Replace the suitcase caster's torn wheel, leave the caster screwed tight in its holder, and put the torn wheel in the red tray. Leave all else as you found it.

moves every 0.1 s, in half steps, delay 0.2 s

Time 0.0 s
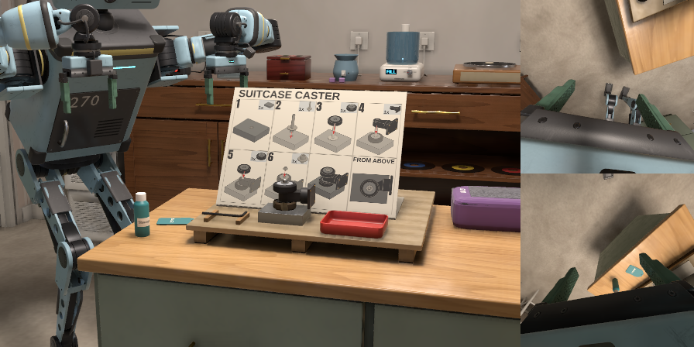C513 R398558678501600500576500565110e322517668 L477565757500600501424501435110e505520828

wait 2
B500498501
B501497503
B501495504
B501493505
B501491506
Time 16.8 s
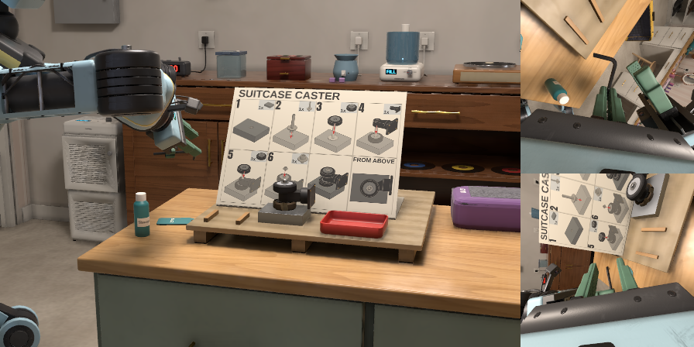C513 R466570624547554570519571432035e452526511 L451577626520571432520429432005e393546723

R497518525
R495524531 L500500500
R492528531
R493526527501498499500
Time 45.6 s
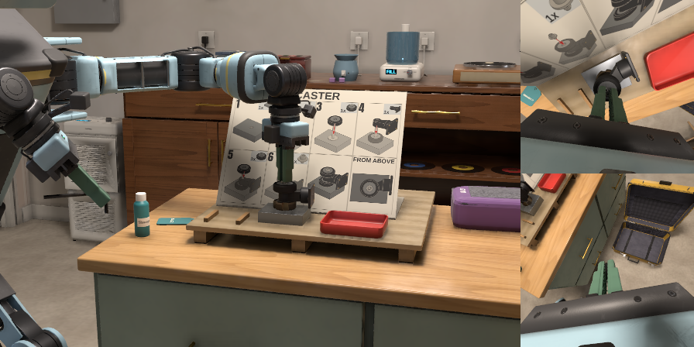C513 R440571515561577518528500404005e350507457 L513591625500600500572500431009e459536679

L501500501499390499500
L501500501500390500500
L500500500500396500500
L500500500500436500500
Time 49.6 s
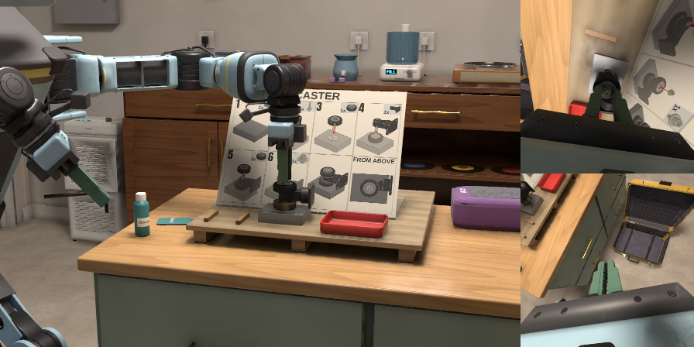C513 R440571515561577518528500404005e351507457 L513591625500600500537500593021e459535679

L500500500
hold
L500500500500500500480
hold
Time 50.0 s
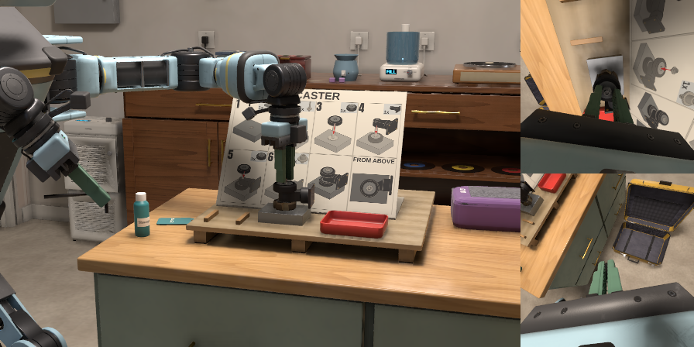C513 R440572515561577518528500404005e351507457 L513591625500600500559500581021e459535679

hold
hold
L500500500500482500500
L500500500500436500500
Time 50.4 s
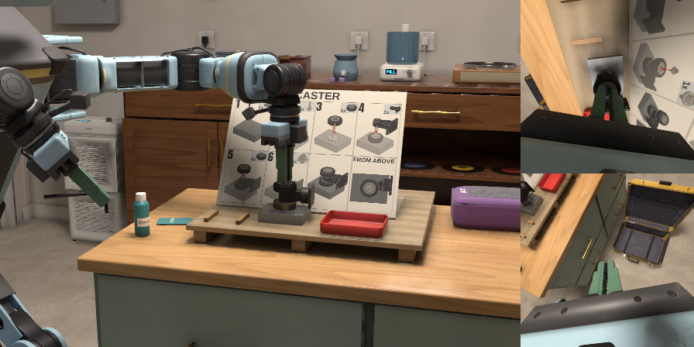C513 R440571515561577518528500404005e351507457 L513591625500600500559500581009e459535679

L500500500500398500500e499496501
L500500500500384500500
L501500501499382501500
L501500501499382501500
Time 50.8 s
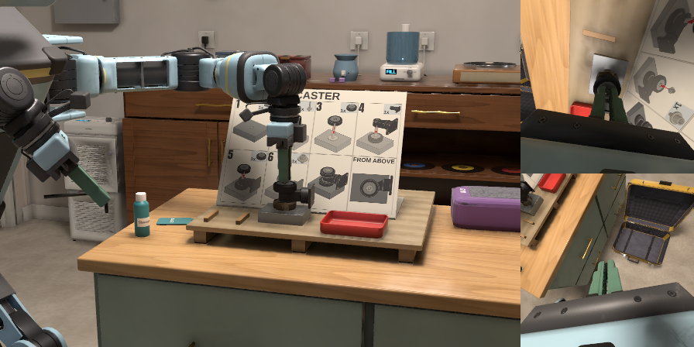C513 R440571515561577518528500404005e351507457 L513591625500600500509500600009e459535679

L501500501500382500500e500498500
L500500500500382500500
L500500500500380500500
L501500501500380500500
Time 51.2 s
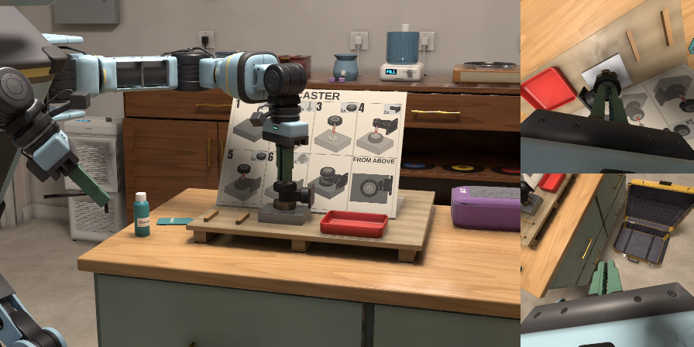C513 R440571515562577518528500404005e351507457 L513591625500600500429500570009e459535679

L501500501500380500500e500498500
L501500501500382500500
L501500501500382500500
L500500500500382500500e500498500
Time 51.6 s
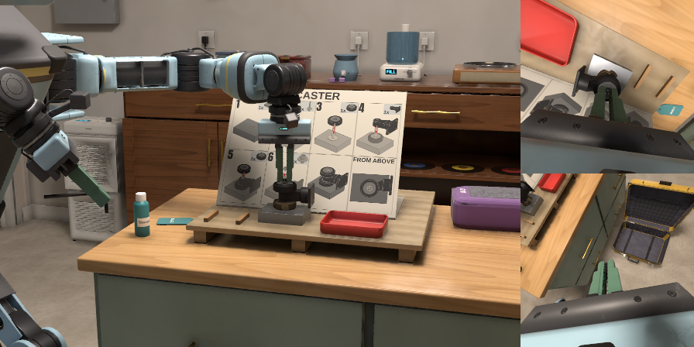C513 R440571515561577518528500404005e351507457 L513591625500600500400500499009e459536679

L500500500500382500500
L500500500500382500500
L500500503500382500500e500496503
L499500501500382500500
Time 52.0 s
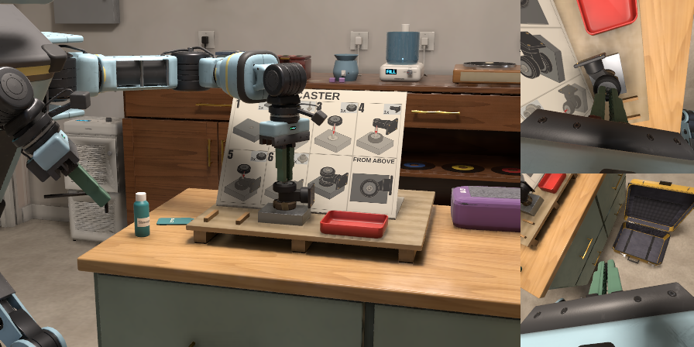C513 R440571515561577518528500404005e351507457 L513591625500600500447500415009e459536679

L499500501500380500500
L500500500499382501500
L500500500499382501500e500494500
L500500500499380501500
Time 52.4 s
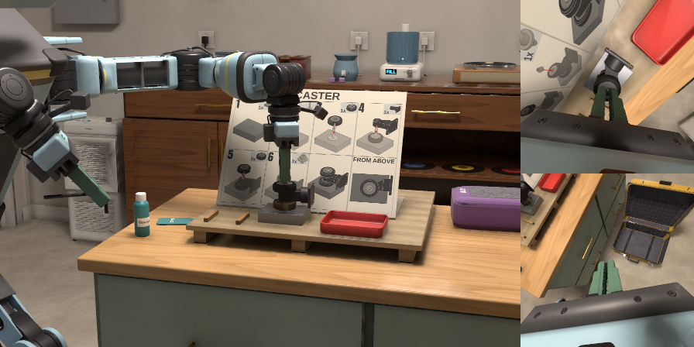C513 R440571515561577518528500404005e350507457 L513591625501600500532500405009e459536680

L500500500499380501500
L500500500500382500500
L500500500500382500500
L500500500499382501500
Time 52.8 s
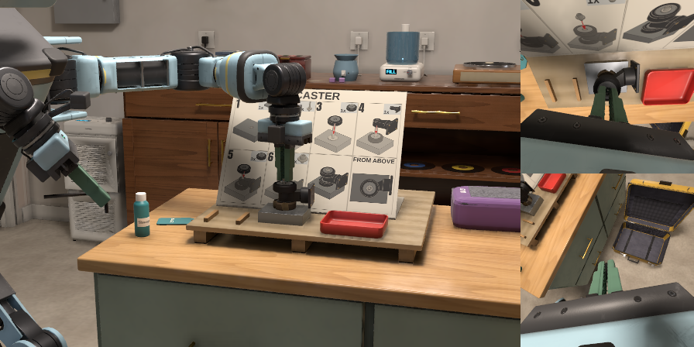C513 R440571515561577518528500404005e351507457 L513591625500600500590500456009e459535680

L500500500499400501500e500496500
L500500500500446500500
hold
hold
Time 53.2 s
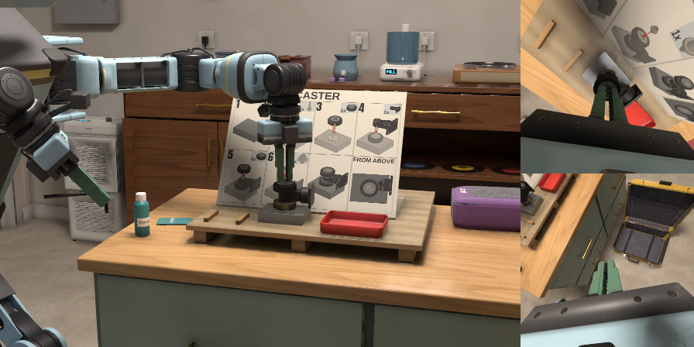C513 R440571515561577518528500404005e351507457 L513591625500600500593500537009e459536679

hold
L500500500500500500511
hold
hold
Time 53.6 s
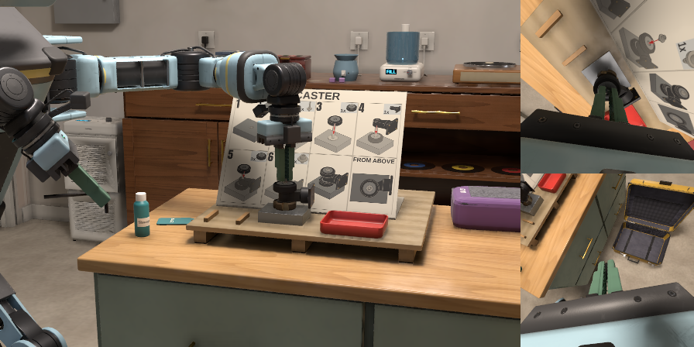C513 R440572515561577518528500404005e351507457 L513591625500600500590500543013e459535679

hold
L500500500500518500500
L500500500500564500500
L500500500500602500500
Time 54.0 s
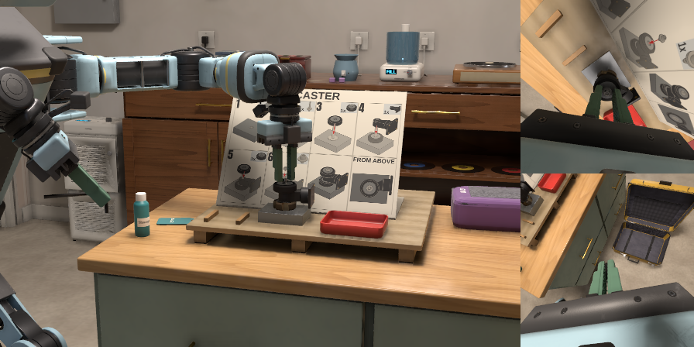C513 R440571515561577518528500404005e351507457 L513591625500600500591500542020e459535679

L500500500501616499500e500496500
L500500500501620499500
L500500500500618500500
L501500501500620500500
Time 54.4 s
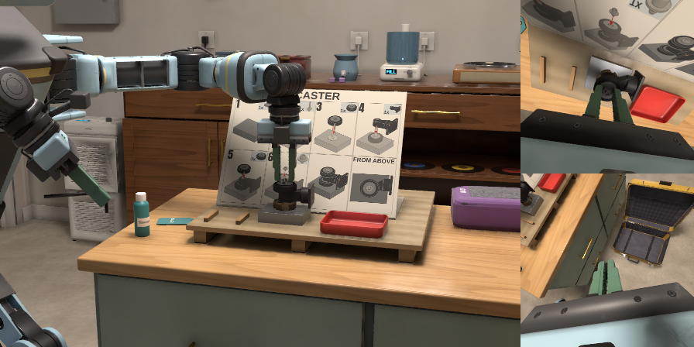C513 R440571515562577518528500404005e351507457 L513591625500600501595500470020e459535679

L501500501500620500500
L500500500500618500500e501496499
L500500500500618500500
L500500500501618499500
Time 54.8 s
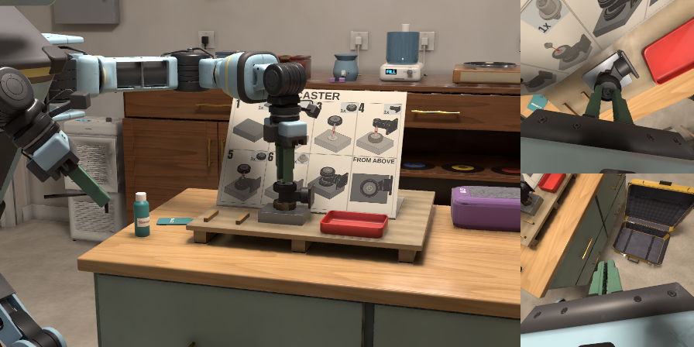C513 R440572515561577518528500404005e351507457 L513591625500600500525500403020e459536679

L500502500501618499500
L500500500500620500500e501498499
L500498500500618500500
L500498500501618499500
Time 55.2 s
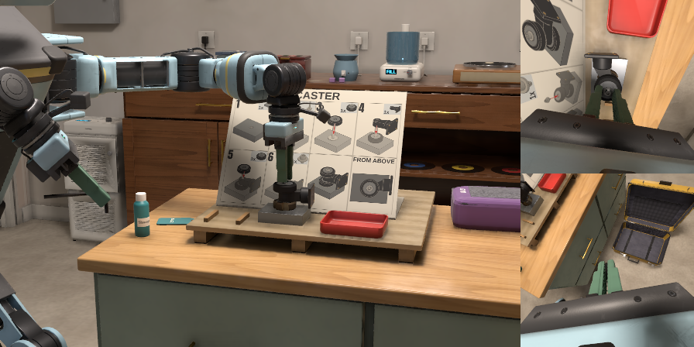C513 R440571515561577518528500404005e351507457 L513591625500600500450500413020e459536679

L500502500501620499500e501498499
L500500500500618500500
L500500500500618500500
L500500500500618500500
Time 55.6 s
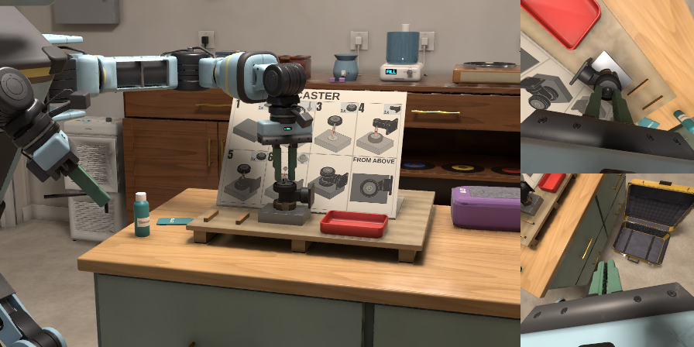C513 R440571515561577518528500404005e351507457 L513591625500600500400500496020e459535679

L500500500501618499500e501496499
L500500500501618499500
L500500500499618499500
L500500500500618500500
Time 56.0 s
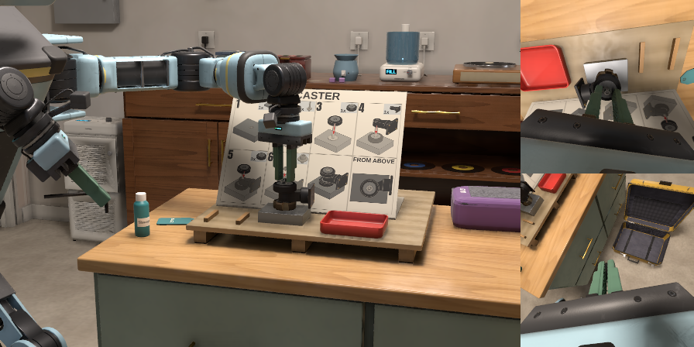C513 R440571515561577518528500404005e351507457 L513591625500600501426500567020e459535679

L500500500501618499500e501498499
L500500500501618499500
L500500500500618500500
L500500500500602500500e501498499
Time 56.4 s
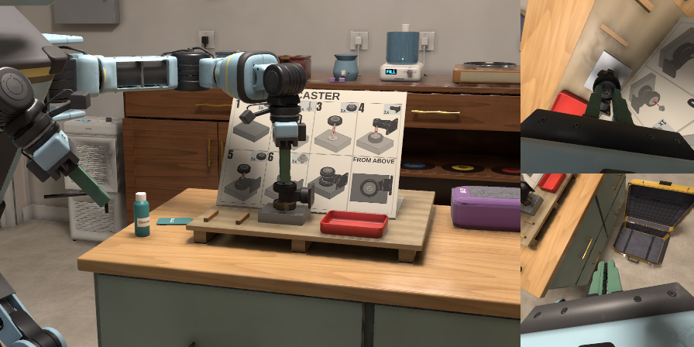C513 R440571515561577518528500404005e351507457 L513591625500600500517500599020e459535679

L500500500500554500500
hold
L500500500500502500500
L500500500
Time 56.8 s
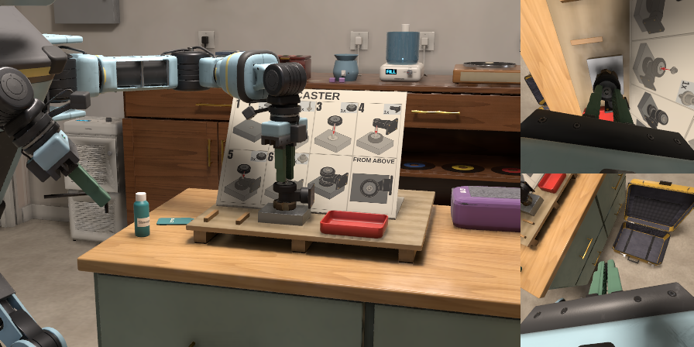C513 R440571515561577518528500404005e351507457 L513591625500600500559500580020e459535679

hold
L500500500500498500480
hold
hold
hold
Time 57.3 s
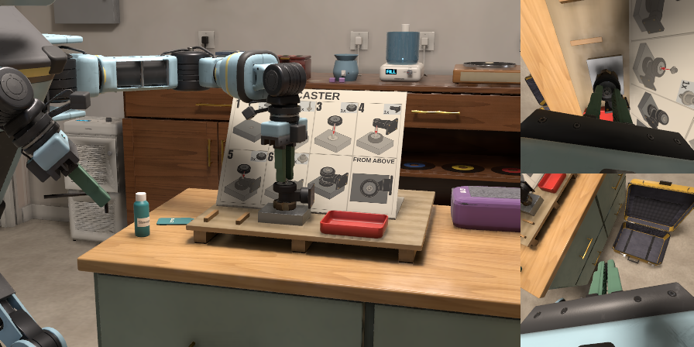C513 R440571515561577518528500404005e351507457 L513591625500600500559500580011e459535679

L500500500500482500500
L500500500500436500500
L500500500500398500500
L500500500500388500500e500498500
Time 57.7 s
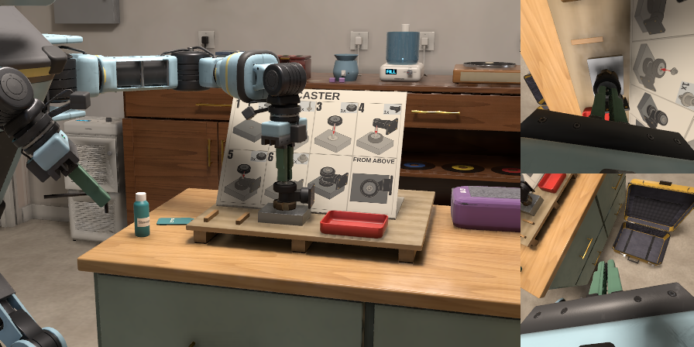C513 R440571515561577518528500404005e351507457 L513591625500600500549500587009e459535679

L501500501499386501500
L501500501499384501500
L501500501500382500500e500498500
L500500500500382500500
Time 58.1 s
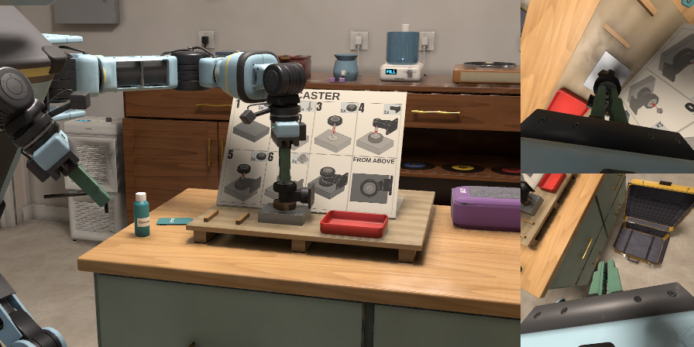C513 R440571515561577518528500404005e351507457 L513591625500600500478500598009e459535679

L500500500500382500500
L501500501500382500500e500498500
L501500501500382500500
L501500501500384500500
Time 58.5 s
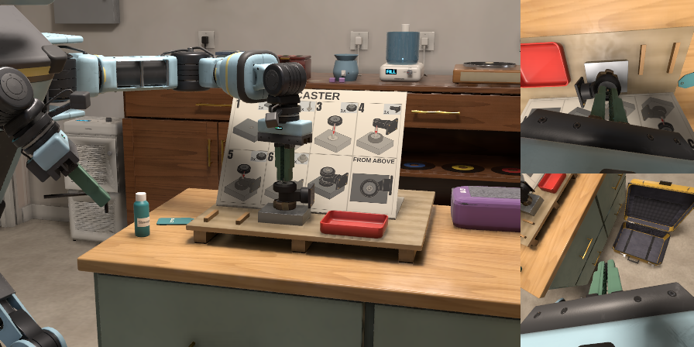C513 R440571515561577518528500404005e351507457 L513591625500600500411500545009e459536679

L500500500500384500500
L500500500500384500500e500498500
L500500500500384500500
L501500501500382500500
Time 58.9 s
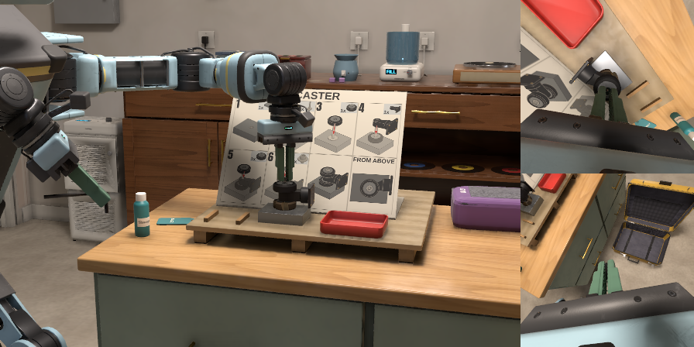C513 R440572515561577518528500404005e351507457 L513591625500600500408500460009e459536679

L501500501500382500500e499494504
L500500500500380500500
L499500501500380500500
L499500501500384500500
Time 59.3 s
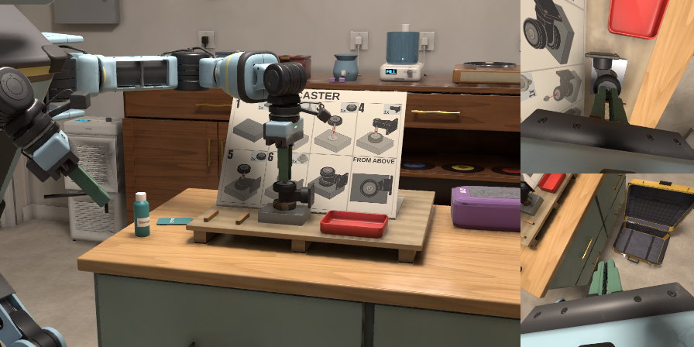C513 R440572515561577518528500404005e351507457 L514591625500600500473500404009e459535679

L499500501499388501500
L500500500499386501500e499494501
L500500500500382500500
L500500500500382500500
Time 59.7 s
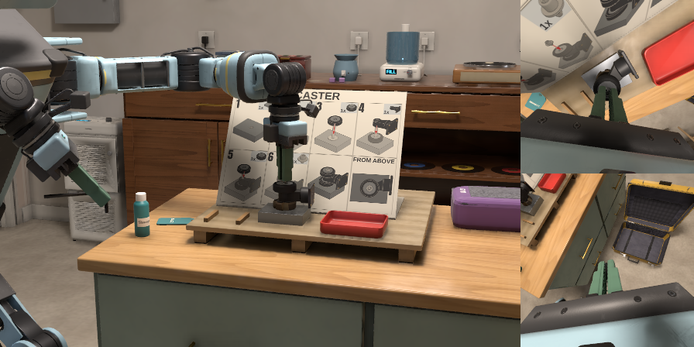C513 R440571515561577518528500404005e350507457 L513591625500600500565500424009e459535679

L500500500499382501500
L500500500499382501500
L500500500500388500500
L500500500500430500500e499492501
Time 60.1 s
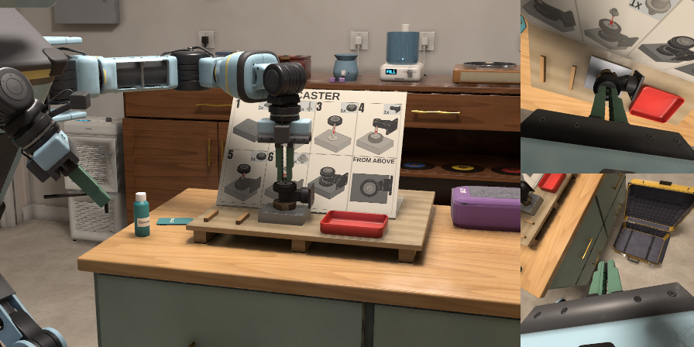C513 R440572515561577518528500404005e351507457 L513591625500600500600500492009e459535679

L500500500500476500500
hold
hold
L500500500500500500512
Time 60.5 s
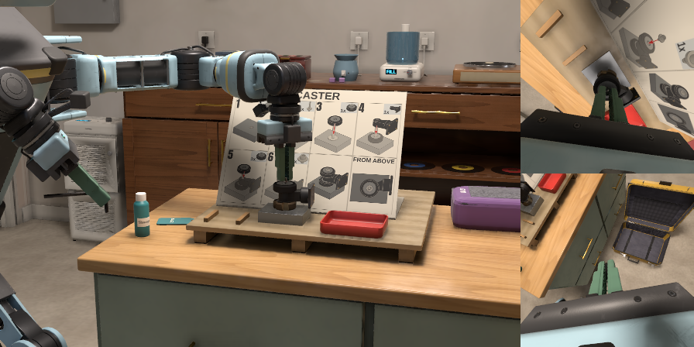C513 R440571515561577518528500404005e351507457 L513591625500600500590500544009e459535679

hold
hold
hold
L500500500500508500500
